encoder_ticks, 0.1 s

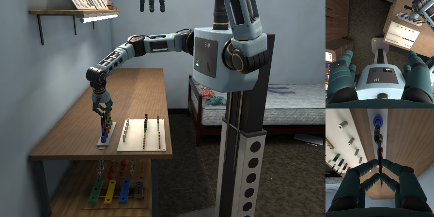R joints 86 35 -107 77 -100 92 -115, 514 -281 141, -13 -38 -92, 94 -35 1, 3, tips 18 -10 131, 19 10 131, -19 7 130, -19 -5 130. L joints 162 6 -120 68 -19 107 -37, 349 18 620, 0 0 -100, 0 -100 0, 112, tips 19 66 131, 19 -66 131, -19 -66 131, -19 66 131. Torso joints 787. Base. Camera 634 983 614, -30 -89 -35, -95 32 0
3031,2443,829,2925,914,3090,736,3,18,-10,131,19,10,131,-19,7,130,-19,-5,130,3894,2111,687,2816,1831,3269,1627,112,19,66,131,19,-66,131,-19,-66,131,-19,66,131,787,0,0,2048

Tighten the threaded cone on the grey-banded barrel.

2993,2406,884,2763,1047,3149,1055,0,18,-6,129,19,3,128,-19,1,128,-19,-1,128,3895,2111,687,2816,1832,3269,1627,112,19,66,131,19,-66,131,-19,-66,131,-19,66,131,787,0,0,2048
